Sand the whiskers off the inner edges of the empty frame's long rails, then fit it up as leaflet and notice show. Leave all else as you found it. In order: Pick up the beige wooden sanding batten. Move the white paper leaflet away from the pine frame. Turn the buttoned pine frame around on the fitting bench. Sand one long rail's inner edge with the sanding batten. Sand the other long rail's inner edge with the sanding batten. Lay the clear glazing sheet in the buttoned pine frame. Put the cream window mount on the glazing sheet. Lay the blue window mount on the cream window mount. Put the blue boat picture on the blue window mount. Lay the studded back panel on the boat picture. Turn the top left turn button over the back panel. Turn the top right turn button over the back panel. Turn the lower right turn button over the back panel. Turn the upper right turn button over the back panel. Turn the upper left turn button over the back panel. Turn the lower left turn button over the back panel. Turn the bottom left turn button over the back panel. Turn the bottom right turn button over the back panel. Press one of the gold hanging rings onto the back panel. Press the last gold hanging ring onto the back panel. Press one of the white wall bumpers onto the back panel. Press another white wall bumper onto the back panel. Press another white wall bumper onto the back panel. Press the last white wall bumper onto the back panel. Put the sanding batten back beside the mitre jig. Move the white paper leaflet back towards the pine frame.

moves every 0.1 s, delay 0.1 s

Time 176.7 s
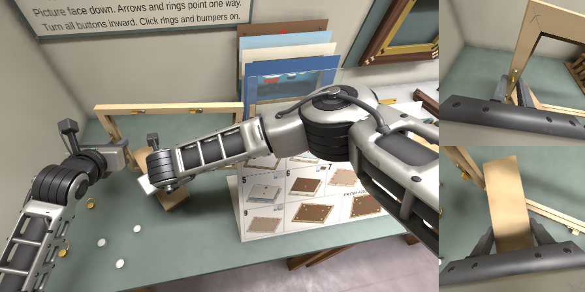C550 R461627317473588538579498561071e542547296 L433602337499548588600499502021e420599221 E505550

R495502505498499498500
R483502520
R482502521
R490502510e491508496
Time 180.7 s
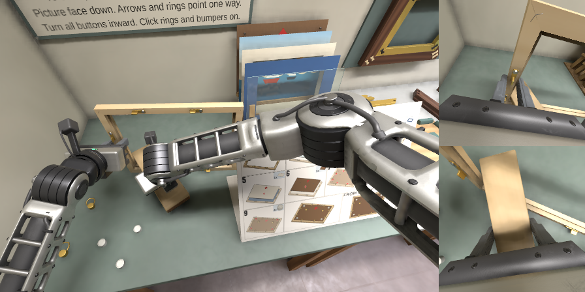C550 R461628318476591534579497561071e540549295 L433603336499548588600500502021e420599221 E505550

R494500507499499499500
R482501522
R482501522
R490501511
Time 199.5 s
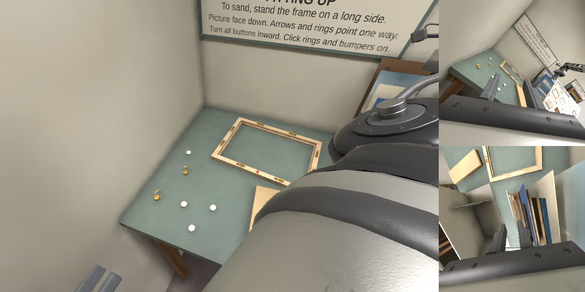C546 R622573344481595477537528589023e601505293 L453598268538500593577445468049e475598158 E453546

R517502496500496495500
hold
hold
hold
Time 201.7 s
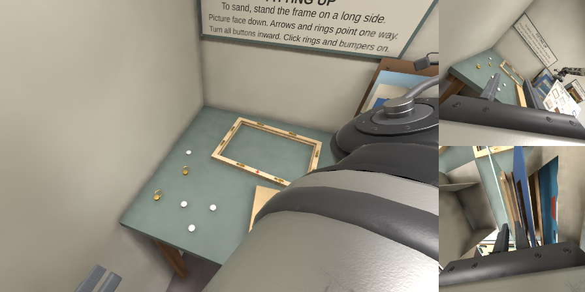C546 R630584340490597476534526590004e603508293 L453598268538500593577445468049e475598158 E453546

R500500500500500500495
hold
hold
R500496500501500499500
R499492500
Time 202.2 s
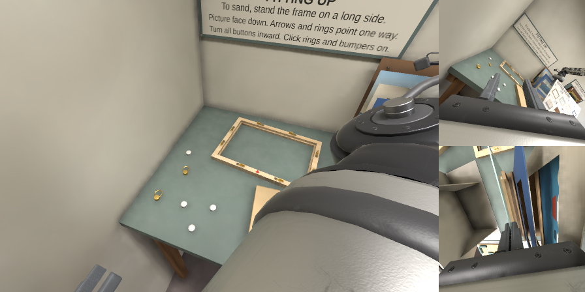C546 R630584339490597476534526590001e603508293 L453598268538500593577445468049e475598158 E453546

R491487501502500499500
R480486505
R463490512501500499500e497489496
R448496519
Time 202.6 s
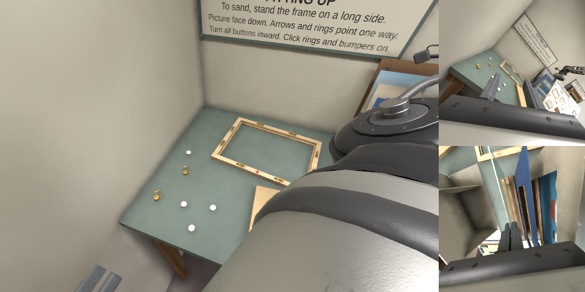C546 R624579341491597478534524591001e602503290 L453598268538500593577445468049e475598158 E453546

R441499521
R439500522
R439500522
R439500522500500501500
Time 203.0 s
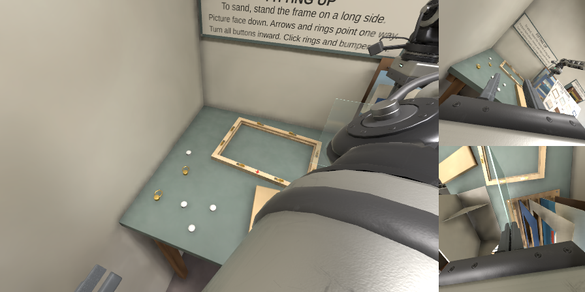C546 R602579349492597478534523591001e599501293 L453598268538500593577445469049e475598158 E453546

R440499522
R440499522
R440500522
R440499522502500499500
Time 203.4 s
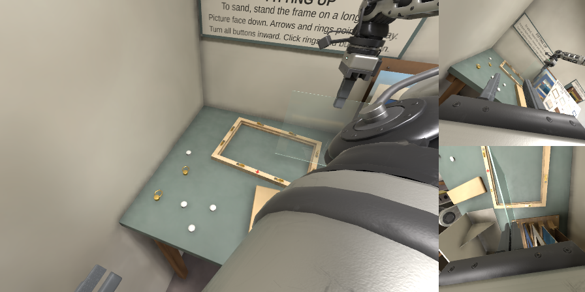C546 R573578360491597478534523591001e594504307 L453598268538500593577445469049e475598158 E453546

R441496521507501496500e490517524
R444493520514503493500
R451493517521504490500
R458495513526504487500
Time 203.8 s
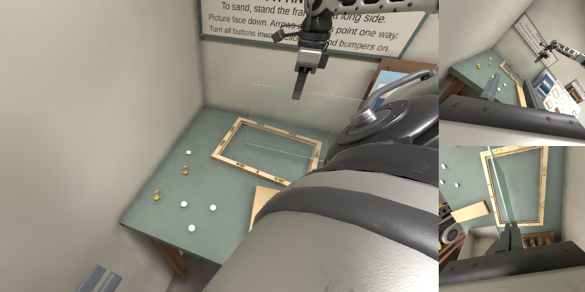C546 R551577368498599489537511592001e590509314 L453598267538500593577445469049e475598158 E453546

R470503506528505485500
R481512499528505486500
R488518496526505487500
R490518497523504489500
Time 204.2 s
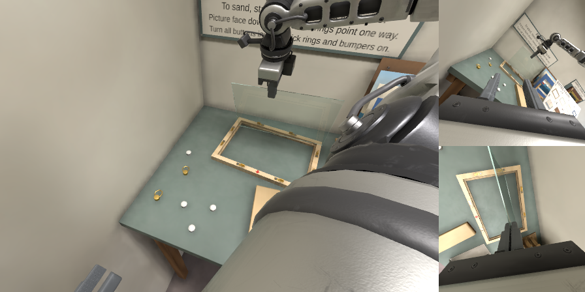C546 R537580370522592532540462583001e585510321 L453598268538500593577445469049e475598158 E453546

R495511499514503493500
R499503500505501498500
hold
hold
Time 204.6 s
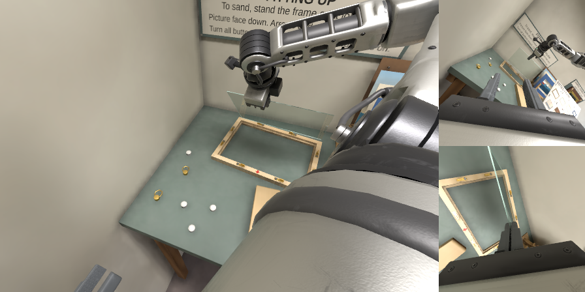C546 R535584370531583546538445574001e583516324 L453598267538500593577445469049e475598158 E453546

hold
hold
hold
R501499500
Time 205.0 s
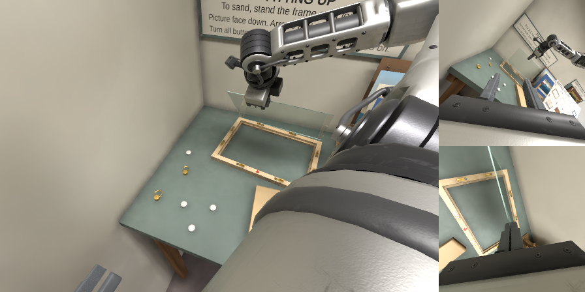C546 R535584370530583546538445574001e583516324 L453598268538500593577445468049e475598158 E453546

hold
hold
hold
R500503500
R501507502
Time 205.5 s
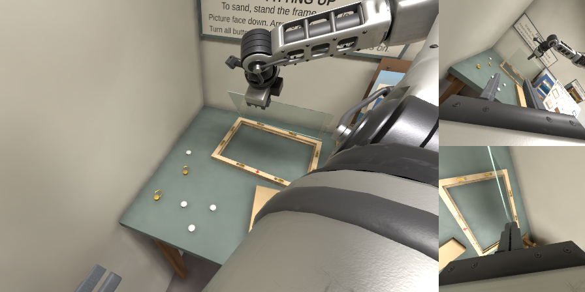C546 R535584370530583546538445574001e584516324 L453598268538500593577445468049e475598158 E453546

R502512503
R502514504501500500500
R502514504
R501512504
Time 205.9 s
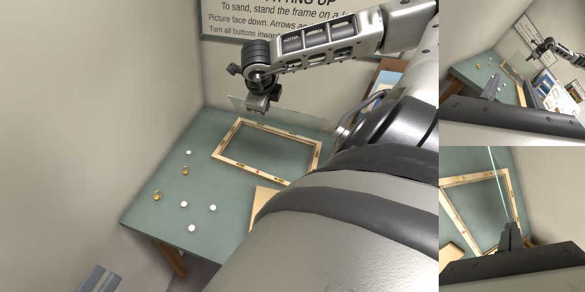C546 R536589371530583547538445574001e583518325 L453598267538500593577445469049e475598158 E453546

R501508503
R500505502500499500500
R500502502
R500502501500499500500
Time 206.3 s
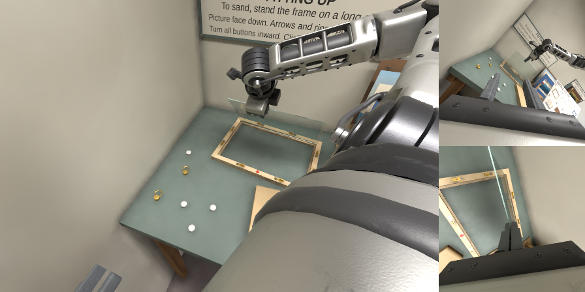C546 R536593373530583547538445574001e583521326 L453598268538500593577445468049e475598158 E453546

R501502501501499501500
R503502500501499502500
R505502500501498502500
R506502499500498502500
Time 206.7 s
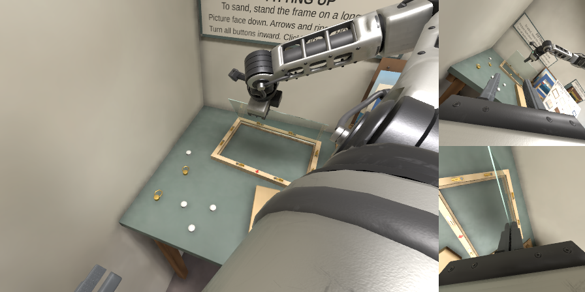C546 R537594373526583549538444574001e583516324 L453598268538500593577445468049e475598158 E453546

R505502499500499501500
R503503498500499501510
R500506494498500501508
R497511489495500502514
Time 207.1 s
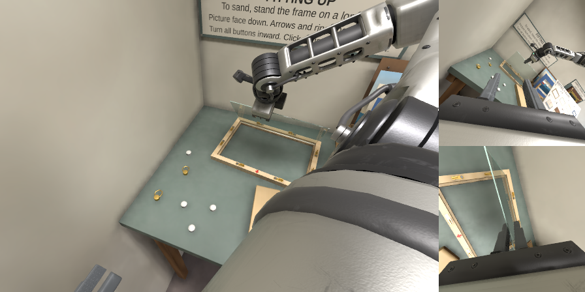C546 R538595372523584550538445574011e584512323 L453598268538500593577445468049e475598158 E453546

R492519482492500503500
R489526476490501504507
R488532475489501505500
R489535477490500505500
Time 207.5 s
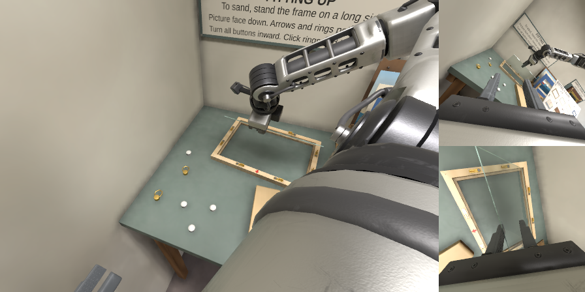C546 R534606363518591537542459581032e584519325 L453598268538500593577445468049e475598158 E453546

R491535482492500504500
R493534486494500503500
R495533488495500502500
R496530491496500501503
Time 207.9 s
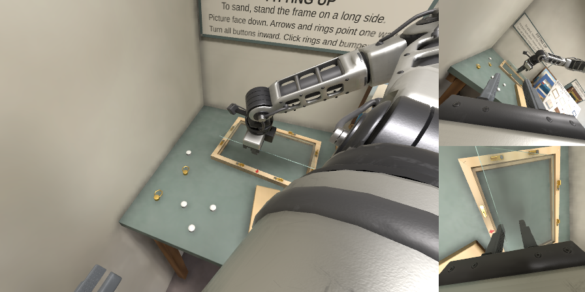C546 R531619356514595528543468584032e584529326 L453598268538500593577445469049e475598158 E453546

R495524492497500501500
R495519491498500501500
R496508490
R496495491
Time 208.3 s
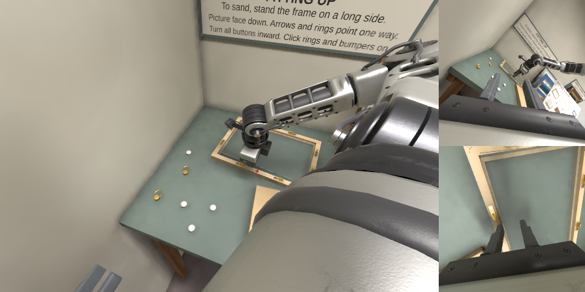C546 R529629352513596525544472585035e583540326 L453598267538500593577445469049e475598158 E453546

R496480492
R497469493
R504464496498500499500
R515465502495500497500
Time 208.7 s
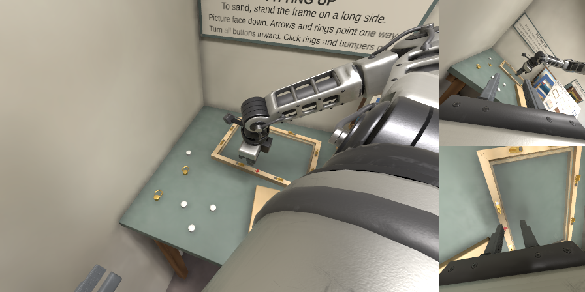C546 R528619349513596524544472586035e583534326 L453598268538500593577445468049e475598158 E453546

R534470512491500494500
R552475520487499491503
R563476526485499490500e499461487
R567476528484500489500
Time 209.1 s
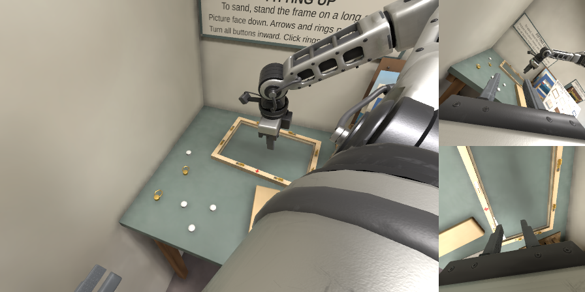C546 R545606355523597510541481589038e583512323 L453598268538500593577445468049e475598158 E453546

R568477528484500489500
R567476527484499491504
R564470522487499496500
R559464515491499503503
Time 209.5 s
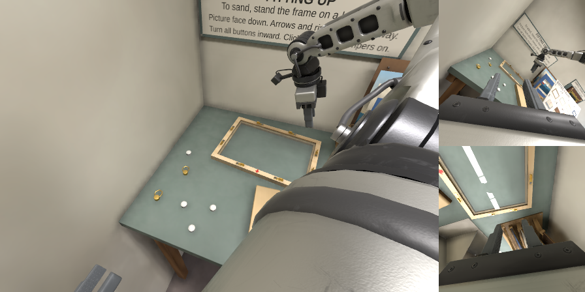C546 R574596367535593488539497592042e583506320 L453598267538500593577445468049e475598158 E453546

R552456507497499511500
R547450500502499518503
R546449494504499521500
R547454490504499521500
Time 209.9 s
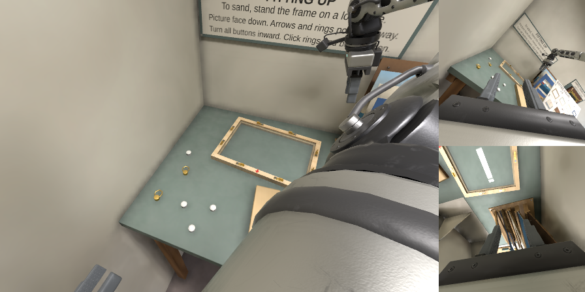C546 R596576369517598486538507592048e588498311 L453598268538500593577445468049e475598158 E453546

R551466487503499516500
R555479484501499509500
R559490481500499503500
R560497479500499499500
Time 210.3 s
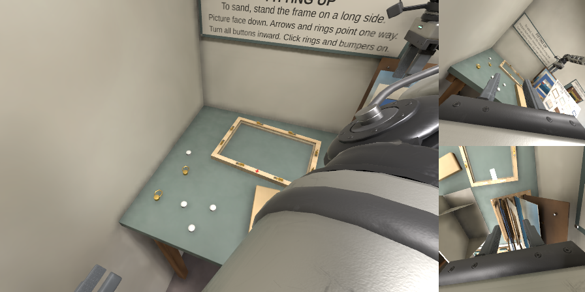C546 R619563363496599490536511593048e595499301 L453598268538500593577445468049e475598158 E453546

R550500482499499498500
R536501487499499498500
R519501494
hold
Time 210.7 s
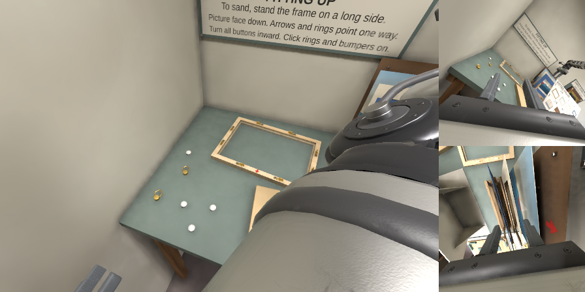C546 R638563356498599490535510593048e597505302 L453598267538500593577445468049e475598158 E453546

hold
hold
hold
R500504500
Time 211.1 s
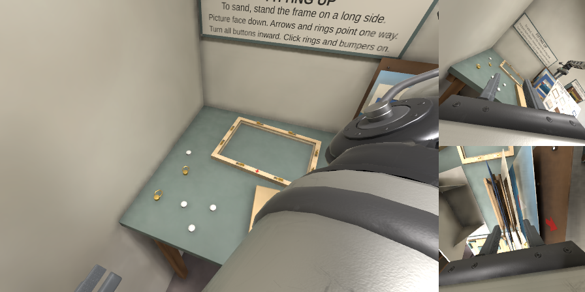C546 R638563356498599489535510593048e597506303 L453598268538500593577445468049e475598158 E453546

R500509499
R500517498
R499522498
R499520498
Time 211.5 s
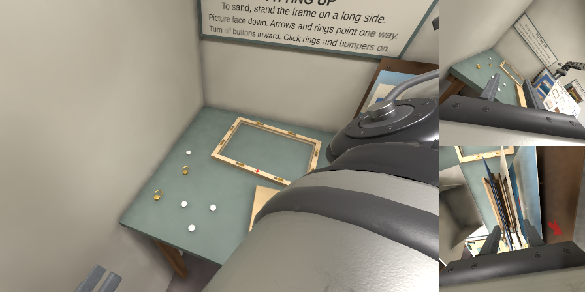C546 R638569355498599489535510593048e599508302 L453598268538500593577445468049e475598158 E453546

R499514499500500500497
R500507500
R500502500499500500488
R500500499498500500500
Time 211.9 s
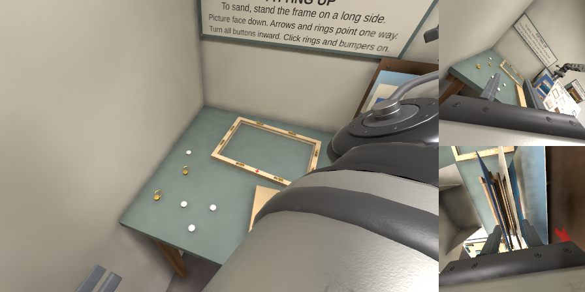C546 R638573355498599489535511593033e599509301 L453598268538500593577445468049e475598158 E453546

R500500499498500501486
R500500499498500501500
R500500500497500501489
R499500500497500501500
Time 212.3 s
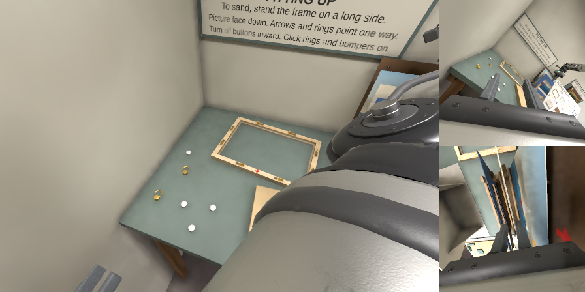C546 R638573354497599486535514593006e599510303 L453598268538500593577445468049e475598158 E453546

R499500500498500501495
R500499499498500501500
hold
R500496501
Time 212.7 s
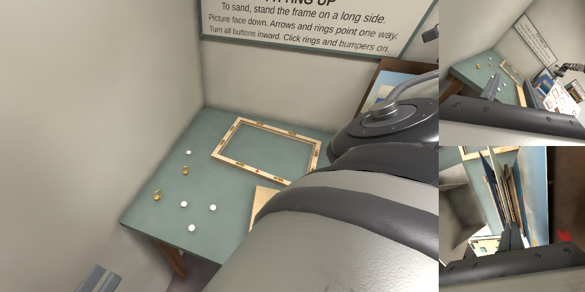C546 R638573354496598482534518592000e598512306 L453598268538500593577445468049e475598158 E453546

R499492501
R492488504
R481487508
R464491513
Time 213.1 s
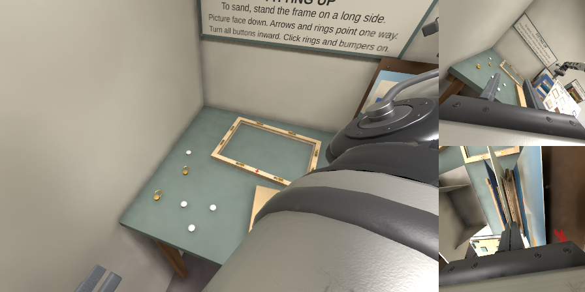C546 R634568356496598482534518592000e597508306 L453598268538500593577445468049e475598158 E453546

R450497518
R443499520e495488500
R443499521e494493504
R443499520
